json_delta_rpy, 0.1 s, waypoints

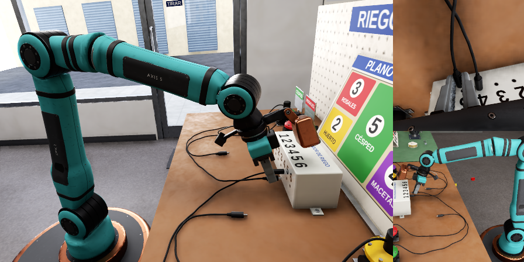R 700 -233 53, 34 -3 -94, 9 100 0, 12. Camera 531 -771 425, -1 92 -40, 100 -2 -8

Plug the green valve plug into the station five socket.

{"arm": {"position": {"x": 3.6, "y": -0.8, "z": -1.3}, "rotation": {"roll": -0.1, "pitch": -0.2, "yaw": 0.0}, "grip": 0.00}}
